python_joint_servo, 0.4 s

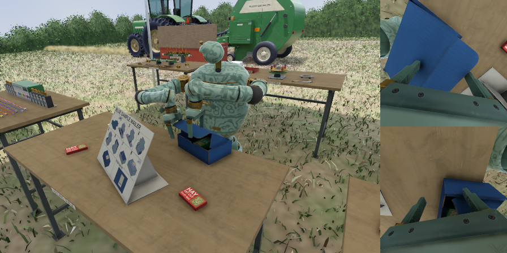R joints 96 42 -72 112 -126 109 132, 513 -129 91, 5 24 -97, -99 14 -1, 90. L joints 114 7 -82 69 -130 126 101, 584 10 161, -1 0 -100, 99 -14 -1, 110. Torso joints 173. Base. Camera 1479 347 623, -84 -35 -42, -37 93 -4
right.servo_j([1.676, 0.728, -1.254, 1.954, -2.199, 1.895, 2.306])
right.gripper.move(0.090)
left.servo_j([1.998, 0.117, -1.435, 1.209, -2.269, 2.206, 1.762])
left.gripper.move(0.110)
torso.move(0.173)
base.move(0.000, 0.000, 0.000)

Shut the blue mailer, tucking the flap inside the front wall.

right.servo_j([1.665, 0.728, -1.257, 1.952, -2.203, 1.884, 2.305])
left.servo_j([1.931, 0.168, -1.421, 1.360, -2.300, 2.173, 1.877])
